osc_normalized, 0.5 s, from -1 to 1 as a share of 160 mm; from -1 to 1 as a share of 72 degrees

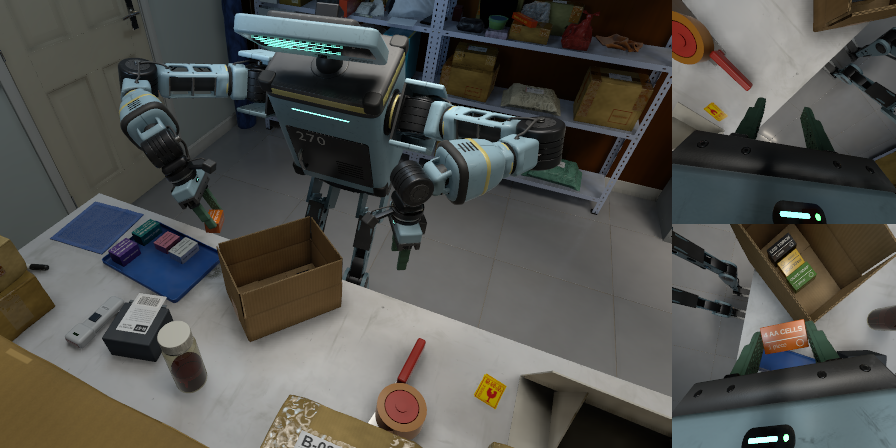R 479 -148 1004, -10 43 -90, 91 41 9, 58. L 422 324 1011, 0 0 -100, -87 -49 0, 50. Base. Camera 1121 451 1729, -69 -28 -67, -40 92 2

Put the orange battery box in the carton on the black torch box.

[-0.219, 0.841, 0.066, -0.024, 0.031, 0.210, -0.01, 0.000, 0.000, 0.000, 0.000, 0.000, 0.000, 0.09, 0.000, 0.000, 0.000]
